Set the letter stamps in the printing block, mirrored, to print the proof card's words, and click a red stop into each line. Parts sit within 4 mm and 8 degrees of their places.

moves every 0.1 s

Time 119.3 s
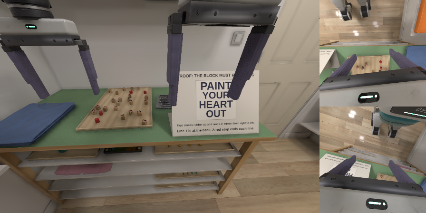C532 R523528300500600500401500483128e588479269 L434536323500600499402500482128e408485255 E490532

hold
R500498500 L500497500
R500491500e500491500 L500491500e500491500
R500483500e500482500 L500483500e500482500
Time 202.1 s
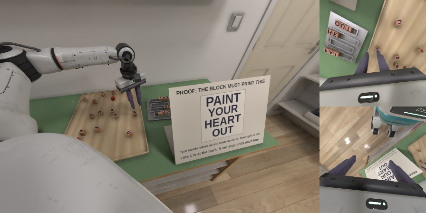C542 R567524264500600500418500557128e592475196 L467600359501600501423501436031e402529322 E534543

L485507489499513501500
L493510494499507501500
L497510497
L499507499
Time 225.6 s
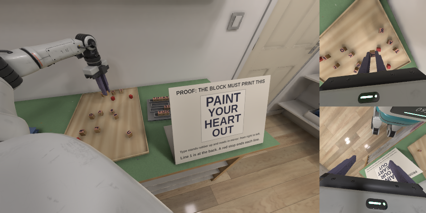C542 R567524264500600500418500557128e592475196 L423596384499600500530500595019e393531315 E534543

L548500495500543500500
L548500495499543500500
L547500496499543500500
L547500496500543499500e520489513
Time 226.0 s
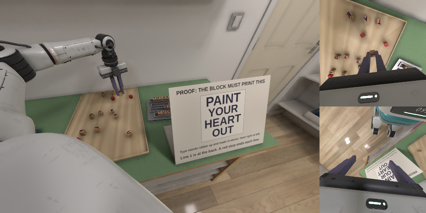C542 R567524264500600500418500557128e592475196 L444596382499600500582501557019e401528321 E534543

L547500496500543499500e522489513
L547499496500543500500
L547500496500542500500
L547500496500542499500
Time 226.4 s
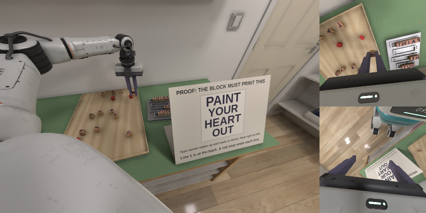C542 R567524264500600500418500557128e592475196 L464596380499600500600501495019e412524327 E534543

L547500496500543499500
L547500495500543500500
L547499496501543500500
L547500496501543499500
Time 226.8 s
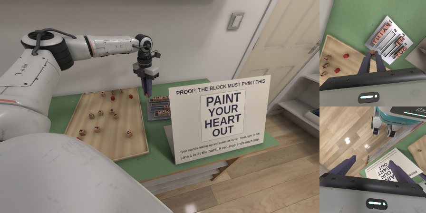C542 R567524264500600500418500557128e592475196 L482596378499600500582500442019e426523332 E534543

L545500496500542500500e537497508
L541500497500538500500
L536500497500533500500
L527502498500525499500
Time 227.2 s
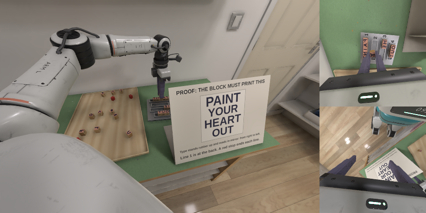C542 R567524264500600500418500557128e592475196 L503596376499600500529500404019e441523335 E534543

L518505498501517499500
L510508499501509499500
L504509500500504500500
L501508500
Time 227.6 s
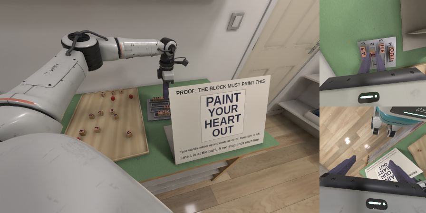C542 R567524264500600500418500557128e592475196 L508599376500600500512500401019e445525335 E534543

L501505500
L500502500
L500501500
hold
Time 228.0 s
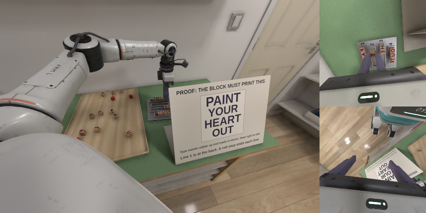C542 R567524264500600500418500557128e592475196 L508600376500600500512500401019e445525335 E534543

hold
hold
L500503500
L500507499
L500511499
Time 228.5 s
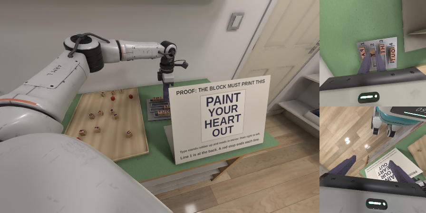C542 R567524264500600500418500557128e592475196 L509602375500600500512500401019e445526336 E534543

L500512500
L501512500
L501510500
L501508501
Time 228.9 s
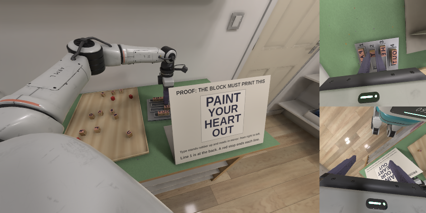C542 R567524264500600500418500557128e592475196 L509607375500600500512500401019e446528336 E534543

L501507501
L501505500
L501503500
hold
